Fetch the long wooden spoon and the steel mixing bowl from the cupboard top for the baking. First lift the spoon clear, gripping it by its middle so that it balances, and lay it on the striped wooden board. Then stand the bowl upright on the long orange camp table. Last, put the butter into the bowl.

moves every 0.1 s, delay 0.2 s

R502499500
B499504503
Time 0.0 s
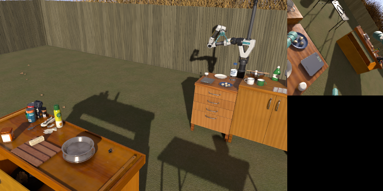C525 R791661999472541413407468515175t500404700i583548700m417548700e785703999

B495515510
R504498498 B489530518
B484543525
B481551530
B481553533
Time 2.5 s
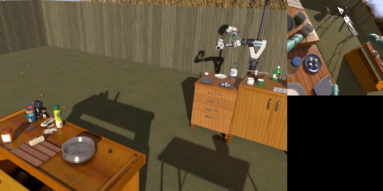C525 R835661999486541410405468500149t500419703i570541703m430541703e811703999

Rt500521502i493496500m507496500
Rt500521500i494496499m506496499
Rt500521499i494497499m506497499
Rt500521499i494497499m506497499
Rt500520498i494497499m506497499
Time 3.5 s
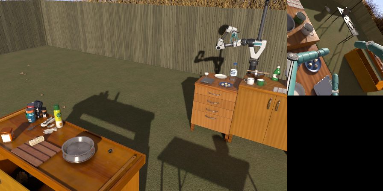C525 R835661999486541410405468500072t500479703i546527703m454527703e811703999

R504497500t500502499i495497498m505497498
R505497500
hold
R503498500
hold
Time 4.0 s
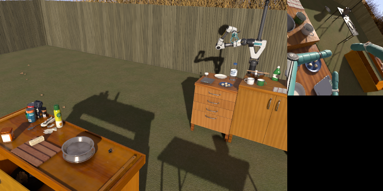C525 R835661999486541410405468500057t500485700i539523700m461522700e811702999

hold
R505504492501497500500
R509512484501494500500
R513522472502491499500
R517531463502488499500
R523534457502485500500
R529534455502483501500
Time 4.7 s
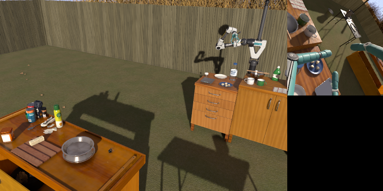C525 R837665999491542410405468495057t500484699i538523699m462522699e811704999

R537531456503482503500
R542527460505482505500
R538521469505486505500
R530516479505490504500e494454506
R523513486505494503500e494472497
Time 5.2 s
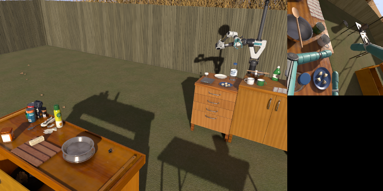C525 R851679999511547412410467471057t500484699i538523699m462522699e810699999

R520511488505495502500e491497480
R520511487505495502500e489515464
R525511484507495503500e486522444
R533512482509494506500
R541512480511494509500
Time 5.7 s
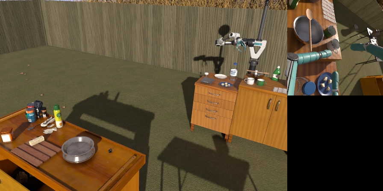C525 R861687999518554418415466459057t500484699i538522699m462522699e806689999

R547512475512494512500
R550512471513495515500e504480390
R552515468514496517500e514471390
R552519466514497518500
R551525464514498518500e532467406
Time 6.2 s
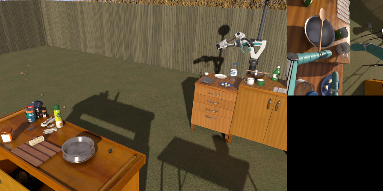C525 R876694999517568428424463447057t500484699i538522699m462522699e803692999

R549530463513499518500
R545535464512499517500
R542539464510499517500e541460443
R538543464509498517500e542463451
R534545465507498517500e544467456
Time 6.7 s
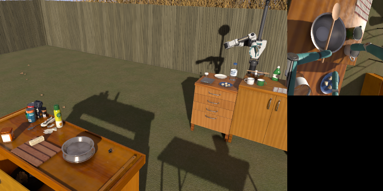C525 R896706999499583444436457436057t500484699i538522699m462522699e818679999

R530545468506498516500e546479459
R525542470505497515500
R519534476503497513500
R514526483502497510500
R509515490501498507500
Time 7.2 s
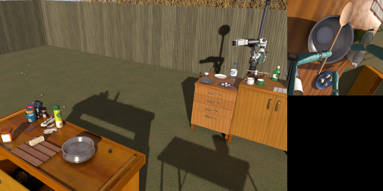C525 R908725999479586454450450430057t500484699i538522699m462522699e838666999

hold
R503502499500500501500
hold
hold
hold
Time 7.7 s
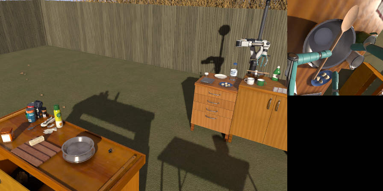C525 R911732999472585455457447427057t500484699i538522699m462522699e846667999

R500508498
R497519494
R494533489
R492542486
R492543485
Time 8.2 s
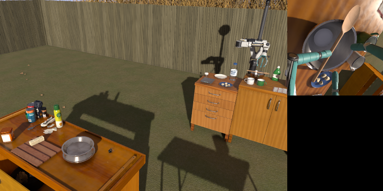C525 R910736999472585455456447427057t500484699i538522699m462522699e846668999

R492540486
R493531487
R495523490
R498513494
hold
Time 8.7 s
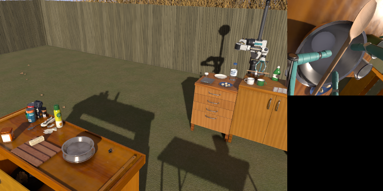C525 R907752997472585455456447427057t500484699i538522699m462522699e845677999

hold
R501499500
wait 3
Rt500506500
Rt500510497
Rt500510497
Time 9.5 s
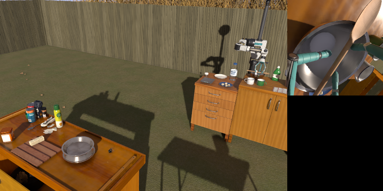C525 R906755996472585455456447427057t500484699i538522699m462522699e844679999

Rt500510496
Rt500509496
Rt500508497
Rt500507498
Rt500507498
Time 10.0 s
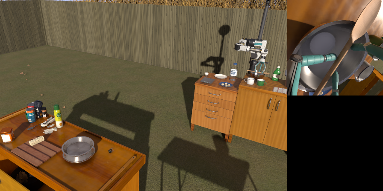C525 R906755996472585455456447427047t500499695i538522699m462522699e844679999

Rt500507497i501498500m499499500
Rt500508496i501497500m499497500
Rt500509496i501495500m499496500
Ri501493500m499494500
Ri500492500m500492500
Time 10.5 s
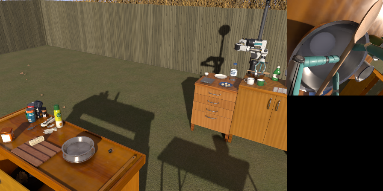C525 R906755996472585455456447427051t500505693i539524700m461524700e844679999

hold
hold
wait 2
R501500501
hold
hold
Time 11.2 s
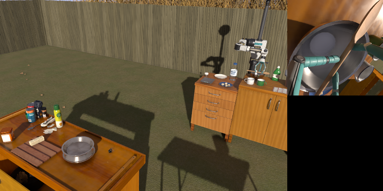C525 R906755996472585455456447428051t500505693i539523700m461523700e844679999

R502491500
R502482500
R502467500
R501455501
R500443501e495472505
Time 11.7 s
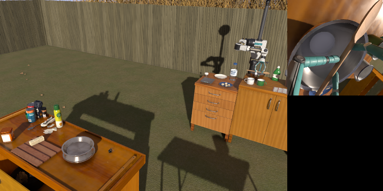C525 R906753995472585455456447428051t500505693i539523700m461523700e844678999

R498435501e494469507
R492433502500500500500e490469511
R484433503
R472439505
R461447506499500501500
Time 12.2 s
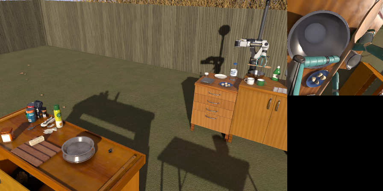C525 R905730996473585455456447427051t500505693i539523700m461523700e843666999

R449459508
R442470509498500501500
R436482509
R434490510498500501500
R433496510
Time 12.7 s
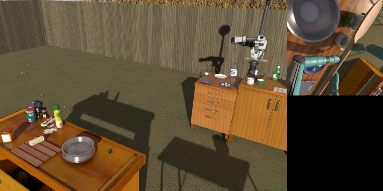C525 R887709998472584454456446428051t500505693i539523700m461523700e830657999

R434498510499500502500
R438498509499500502500
R444498508
R455498506499500501500
R467498505499500501500
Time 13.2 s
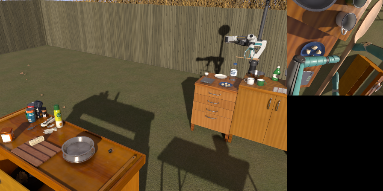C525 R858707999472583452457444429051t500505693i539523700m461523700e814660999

R481499503
hold
hold
hold
hold
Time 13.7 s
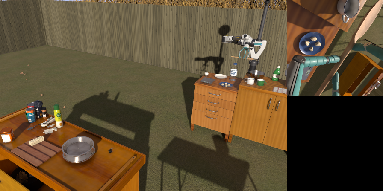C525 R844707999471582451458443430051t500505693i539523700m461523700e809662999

B500499500
B500496500
B499492500
B498488500
B497483500
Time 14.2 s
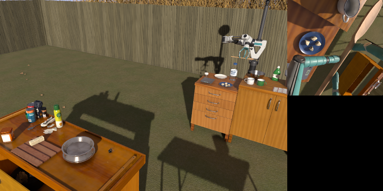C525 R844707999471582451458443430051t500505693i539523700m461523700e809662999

B497479500
B497475500
B496471500
B496468501
B495464501
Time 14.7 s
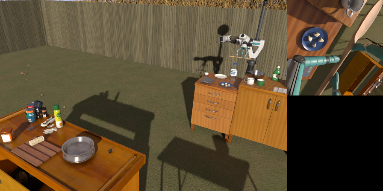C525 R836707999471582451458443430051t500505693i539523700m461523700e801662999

B495461500
B494457500
B494454500
B493450500
B493447500
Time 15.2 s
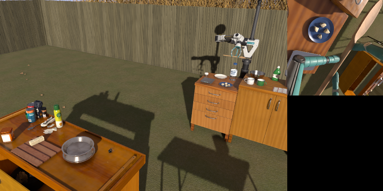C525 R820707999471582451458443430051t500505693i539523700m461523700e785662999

B493444501
B492442501
B492440500
B492438500
B491436500
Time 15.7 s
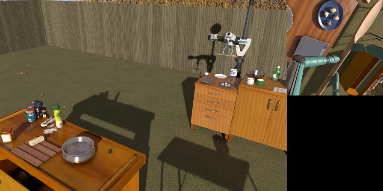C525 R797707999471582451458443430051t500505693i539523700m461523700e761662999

B491434500
B491433500
B491431501
B490430501
B490429500
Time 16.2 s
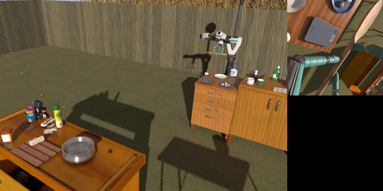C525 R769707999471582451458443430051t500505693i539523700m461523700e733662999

B490429500
B491429501
B491429501
B491430500
B490430500
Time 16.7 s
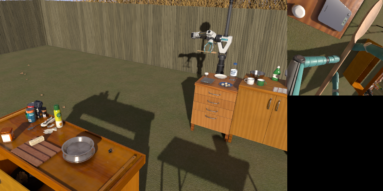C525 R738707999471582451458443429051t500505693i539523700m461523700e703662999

B490430500
B491431500
B491433500
B491434501
B491436501
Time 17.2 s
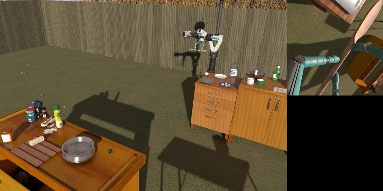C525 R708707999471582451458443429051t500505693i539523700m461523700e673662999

B492438500
B492441500
B492443500
B493445500
B493447500
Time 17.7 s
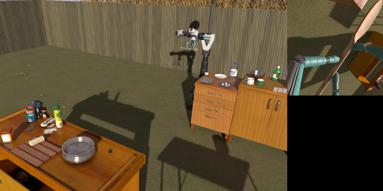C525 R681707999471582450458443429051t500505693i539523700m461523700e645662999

B493451501
B494454501
B495457500
B495461500
B495465500
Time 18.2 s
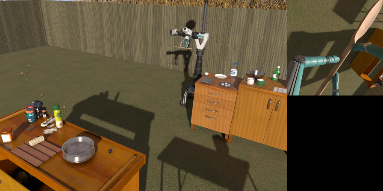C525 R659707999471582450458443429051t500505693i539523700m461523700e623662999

B495468500
R503498500 B496472500
B497476500
B497480500
B498484500
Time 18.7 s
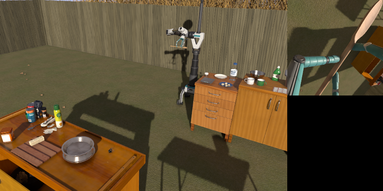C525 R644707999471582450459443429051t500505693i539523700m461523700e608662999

B499488500
B499493500
B499497500
B501499500
B504500500
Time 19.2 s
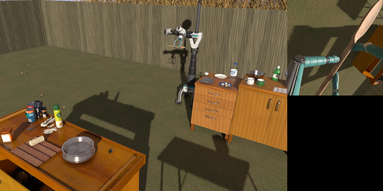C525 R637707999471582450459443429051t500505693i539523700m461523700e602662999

B508500500
B512499500
B515499500
B518499500
B521498500
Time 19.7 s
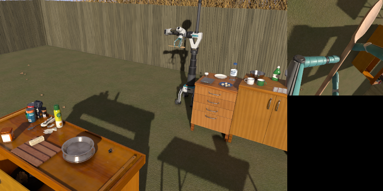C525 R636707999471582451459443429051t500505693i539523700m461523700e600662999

B525498500
B529499500
B532499500
B534498500
B537498500
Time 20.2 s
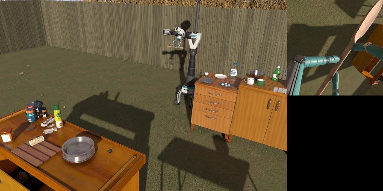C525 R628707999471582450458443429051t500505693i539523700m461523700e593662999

B541497500
B544497500
B547497500
B549497500
B552497500
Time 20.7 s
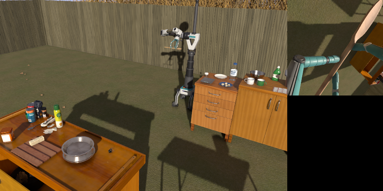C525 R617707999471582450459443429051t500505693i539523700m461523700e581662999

B554497500
B557497500
B559496500
B561496499
B563496499
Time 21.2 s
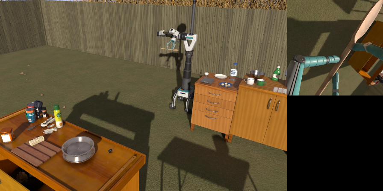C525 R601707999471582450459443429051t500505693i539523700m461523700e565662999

B565496500
B567496500
B569496500
B570496500
B571496500
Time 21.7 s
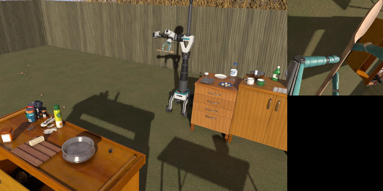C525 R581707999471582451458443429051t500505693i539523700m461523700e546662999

B572496500
B574496500
B575495500
B575495500
B575495500
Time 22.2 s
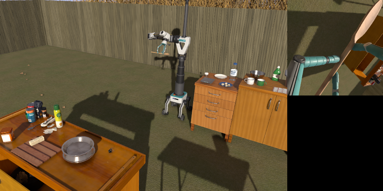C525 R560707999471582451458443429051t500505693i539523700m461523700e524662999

B576496499
B576496499
B576496500
B576495500
B576495500
